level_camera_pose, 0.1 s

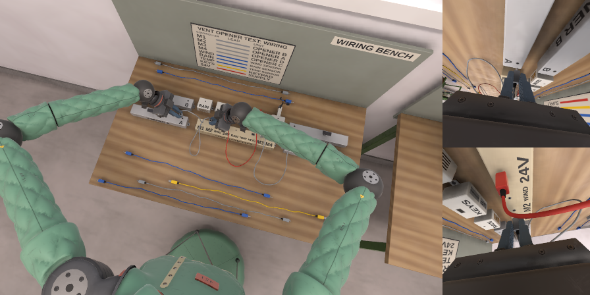R -43 1177 463, -57 81 15, -25 1 -97, 13. L -201 1183 501, 57 81 -15, 25 0 97, 13. Base. Camera 1265, 0 96 28, 100 0 0
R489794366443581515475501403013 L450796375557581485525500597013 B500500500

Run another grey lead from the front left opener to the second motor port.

R489798366442580515475501403000 L450800375557581485525500597000
